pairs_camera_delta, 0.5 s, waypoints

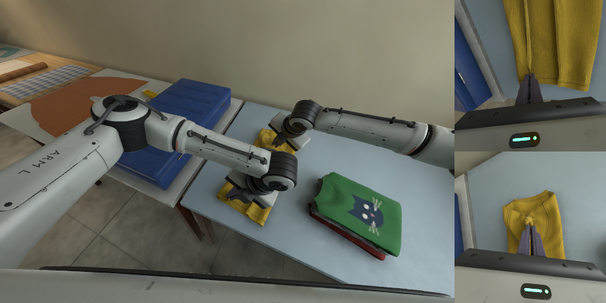R 207 -35 634, 5 22 98, 67 72 -19, 4. L 14 147 510, -34 43 84, 78 63 0, 3. Base. Head 3 50. Camera 1315, 0 -64 -76

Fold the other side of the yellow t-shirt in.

R: position x=+8 y=+15 z=+9 rotation rx=+0.7 ry=-0.4 rz=+3.6 grip=+1 | L: position x=+4 y=+6 z=+3 rotation rx=+0.8 ry=-1.6 rz=+1.4 grip=+2 | base forward=+0 left=+0 turn_left=+0.0 | head pan=+0.0 tilt=-0.1
